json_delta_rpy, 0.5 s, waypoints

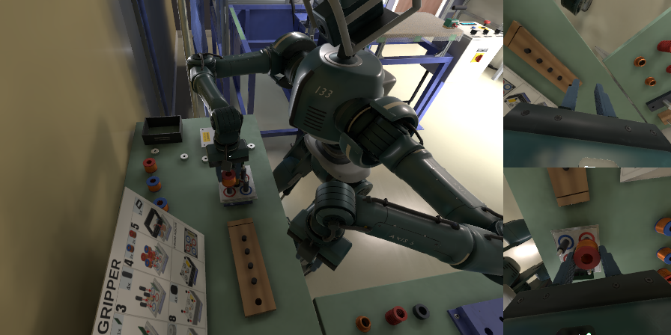R 384 41 136, -1 0 -100, 99 -14 -1, 43. L 322 371 181, 0 0 -100, -39 92 0, 29. Base. Camera 554 527 728, -31 -61 -73, -91 41 4

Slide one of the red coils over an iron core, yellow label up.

{"right": {"position": {"x": -0.8, "y": -0.2, "z": -12.1}, "grip": 0.30}, "left": {"position": {"x": -0.1, "y": -0.1, "z": 0.1}}}
